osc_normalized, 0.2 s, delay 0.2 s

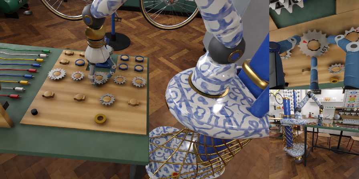R 495 -102 892, 0 1 -100, -59 81 1, 69, tips 0 -42 147, 37 21 147, -37 22 146. Base. Camera 460 484 1401, -15 -69 -71, -99 13 8

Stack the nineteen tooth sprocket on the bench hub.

[0.000, 0.000, 0.000, 0.000, 0.000, 0.000, 0.12, 0.000, 0.016, 0.000, -0.013, -0.010, 0.000, 0.000, 0.000, 0.000, 0.000, 0.000, 0.000]
